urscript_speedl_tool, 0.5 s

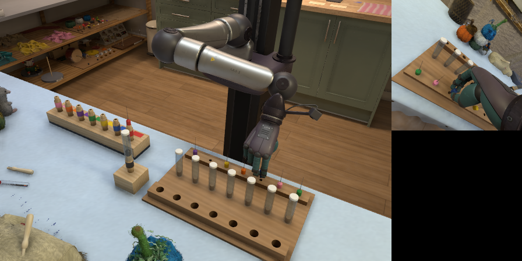R 190 609 658, -1 100 0, -51 0 -86, 5, tips 15 35 124, 24 55 126, 6 55 125, -10 40 62, -21 40 56. Base. Camera 666, 1 58 81, 100 -1 0

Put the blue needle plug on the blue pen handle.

speedl(in_tool([-0.139, 0.020, -0.151, 0.00, 0.00, 0.00]), a=5)
rq_move(255)
set_thumb([0.002, -0.002, 0.001])
set_index([0.000, 0.000, 0.000])
set_middle([0.000, 0.000, 0.000])
set_ring([0.000, 0.000, -0.007])
set_little([-0.001, 0.001, -0.006])
set_base([0.000, 0.000, 0.000])
